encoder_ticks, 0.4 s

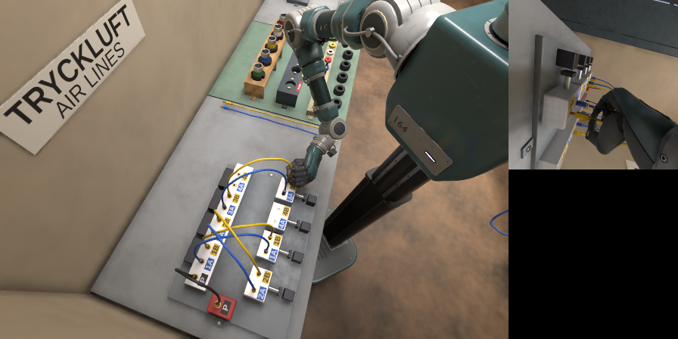R joints -3 63 -92 116 85 63 -126, 226 -153 105, 88 -20 -42, 27 96 10, 0, tips 18 37 106, 19 53 108, 7 44 65, -10 42 58, -22 41 53. Torso joints 908. Base. Camera 476 132 821, -20 -43 -88, -92 40 2
2019,2766,1003,3372,3020,2767,612,0,18,37,106,19,53,108,7,44,65,-10,42,58,-22,41,53,908,0,0,2048

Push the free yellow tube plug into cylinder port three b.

2019,2747,1004,3331,3009,2768,637,0,21,60,90,24,32,91,7,44,65,-10,42,58,-22,41,53,908,0,0,2048
